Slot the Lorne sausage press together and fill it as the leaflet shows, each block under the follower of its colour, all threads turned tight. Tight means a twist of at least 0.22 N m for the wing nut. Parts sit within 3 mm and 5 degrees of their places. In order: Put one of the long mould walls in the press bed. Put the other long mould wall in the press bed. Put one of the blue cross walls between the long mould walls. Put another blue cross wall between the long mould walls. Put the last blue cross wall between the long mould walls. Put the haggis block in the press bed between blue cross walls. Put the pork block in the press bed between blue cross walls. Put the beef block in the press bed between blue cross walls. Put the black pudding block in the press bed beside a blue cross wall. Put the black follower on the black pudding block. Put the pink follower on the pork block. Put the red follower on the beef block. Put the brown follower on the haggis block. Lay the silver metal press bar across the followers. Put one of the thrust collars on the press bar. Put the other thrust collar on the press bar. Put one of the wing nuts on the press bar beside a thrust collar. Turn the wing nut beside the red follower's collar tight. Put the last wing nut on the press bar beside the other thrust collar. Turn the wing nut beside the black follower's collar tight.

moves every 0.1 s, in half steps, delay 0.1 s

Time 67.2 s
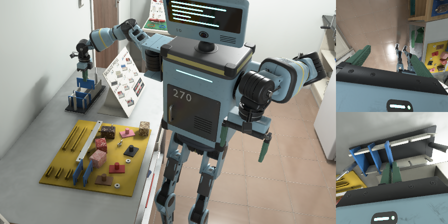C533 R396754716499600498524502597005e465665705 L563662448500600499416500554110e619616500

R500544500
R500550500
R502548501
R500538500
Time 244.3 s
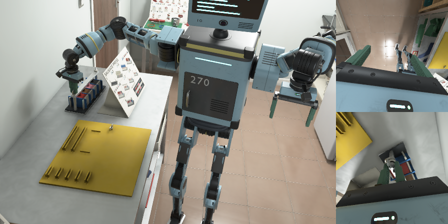C533 R387752678500600500417500555016e450665711 L614662493500600499406500535110e658616556

R500500500501590503500
R500500500499590502500
R500500500499586502500e498500499
R500500500502566501500
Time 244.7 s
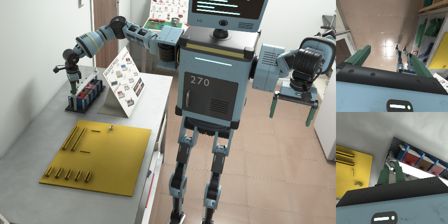C533 R387752678500600499470501595016e449664710 L614661493500600499406500535110e658616556

R500500500502544501500
R500500500502524501500
hold
hold
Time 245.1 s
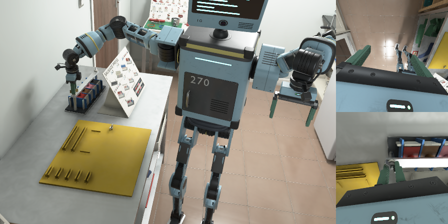C533 R387752678500600500503500600017e449664710 L614661493500600499406500535110e658616556

R500500500500504500513
hold
R500500500502504501500
hold
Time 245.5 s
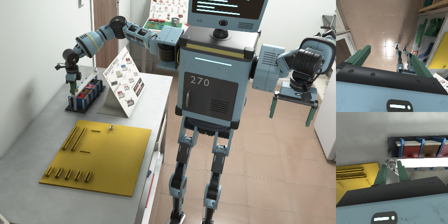C533 R388752678500600499504501600030e449664710 L614661493500600499406500535110e658616556

R500496500
R500476500
R501454498
R508442493500494500500
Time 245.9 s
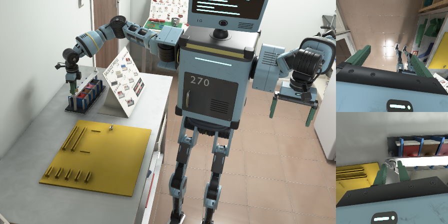C533 R388750677500600500505500600030e450663711 L614661493500600499406500535110e658616556

R520444487500486500509
R534452477500478500500e521488521
R545460467500468500500e522490520
R550466462501464498500e519488516
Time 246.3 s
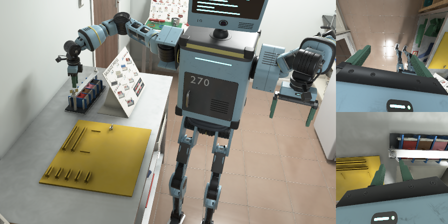C533 R392738674500600500495500600039e454660715 L614661493500600499406500535110e658616556

R552470463501464498500e516490512
R551472460498466499500
R553480461499466497500
R552490463499464497500
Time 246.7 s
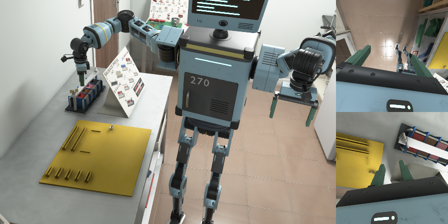C533 R403731666499600500468500595039e458657718 L614661493500600499406500535110e658616556

R550500462498464499500
R550516462500464500500e497506501
R552534463501464498500
R551552460499464497500
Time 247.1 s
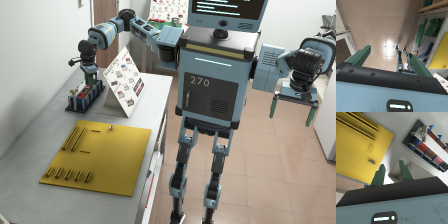C533 R415731658499600500444500583039e459657719 L614661493500600499406500535110e658616556

R550564462500466500500
R552568463500464500500
R553572464500464500500
R552574463498464499500e468522466
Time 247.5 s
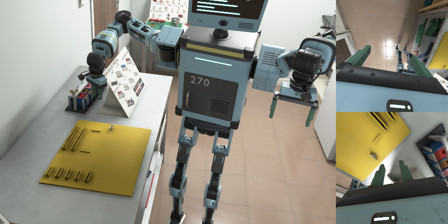C533 R426744649500600500423500564039e454658714 L614661493500600499406500535110e658616556

R550574462498466499500e464528460
R550572462500466500500e461528452
R549568464500466500500
R541556471500472500500
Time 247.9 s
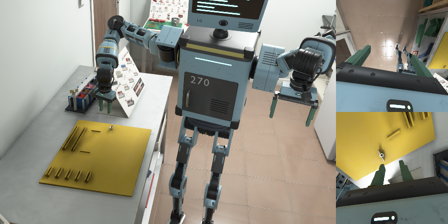C533 R438760641500600500409500541039e446663705 L614661493500600499406500535110e658616556

R528538480500480500500
R513520491
R505506498
hold
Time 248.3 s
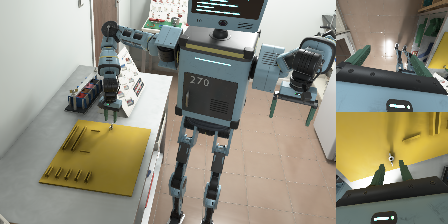C533 R444770636500600500404500526039e441668697 L614661493500600499406500535110e658616556

R500500500
R498502499
R500518500498500499500
R500536500498502499500
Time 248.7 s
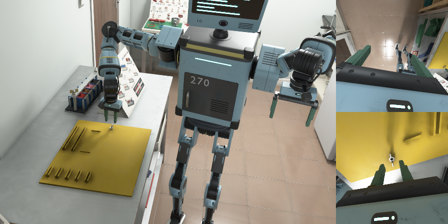C533 R444770636500600500404500527039e441668697 L614661493500600499406500535110e658616556

R500542500
R500542500
R500536500
R500528500
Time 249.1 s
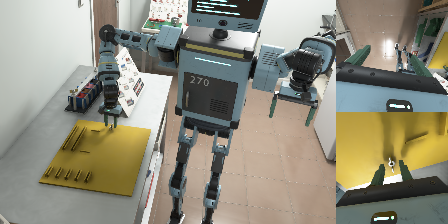C533 R444780636500600500404500528039e438671693 L614661493500600499406500535110e658616556

R499516502
R500506500
hold
R500500500500500500461
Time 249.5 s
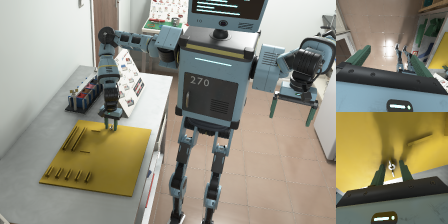C533 R444783636500600499404500528039e437672690 L614661493500600499406500535110e658616556

hold
hold
hold
R500496500
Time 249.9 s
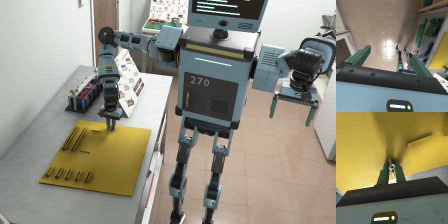C533 R444783636500600499404500528017e437672690 L614661493500600499406500535110e658616556

R495476502
R487454505
R465444516
R441444529e528472552
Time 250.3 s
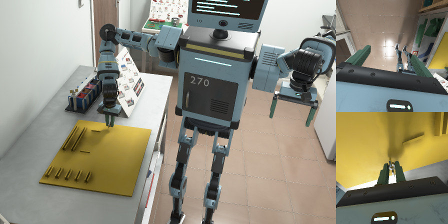C533 R442776637500600499404500527017e439670694 L614661493500600499406500535110e658616556

R427444535e531476551
R421446537
R421448537501500498500
R421446537
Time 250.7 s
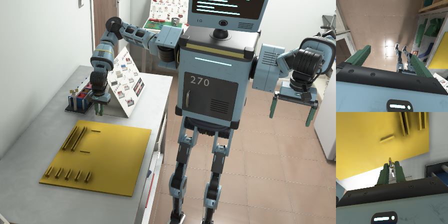C533 R426764645500600499404501527017e445664704 L614662493500600499406500535110e658616556

R421444537
R421444537e514498518
R421446537e511502514
R424448541e505500507
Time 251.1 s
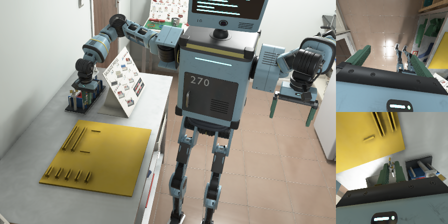C533 R408751653501600499404501527017e449661709 L614661493500600499406500535110e658616556

R432452556e507496508
R443458570e513494515
R464474587e522492524
R482484596502500501500e530490530
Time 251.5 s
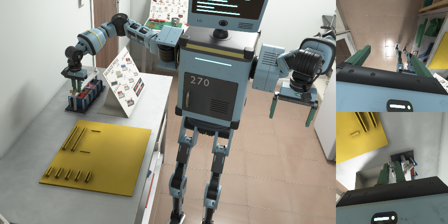C533 R394741666501600499404501527017e451661711 L614661493500600499406500535110e658616556

R496494603e534492535
R501498601e537494534
R505498603e535496533
R505500603e533498528
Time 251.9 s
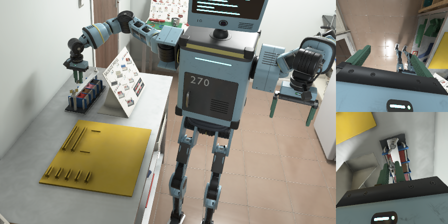C533 R393740689500600499404500527017e458659719 L614661493500600499406500535110e658616556

R503498602e530502526
R505500603e525506521
R505500603e524510519
R505500603e519512516
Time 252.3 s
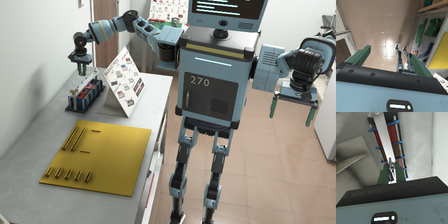C533 R394740712500600499404500527017e465659725 L614661493500600499406500535110e658616556

R508500602501498498500e515514514
R512500602e513516513
R517502600
R527506598
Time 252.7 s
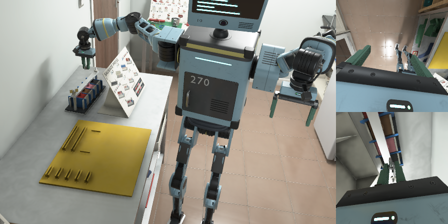C533 R396741735501600499403501526017e469663728 L614661493500600499406500535110e658616556

R539508593
R544510587
R538508568
R526506546
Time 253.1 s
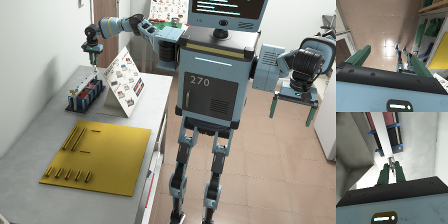C533 R404743755500600500404500526017e474666731 L614661493500600499406500535110e658616556

R514502522
R504500506
hold
hold
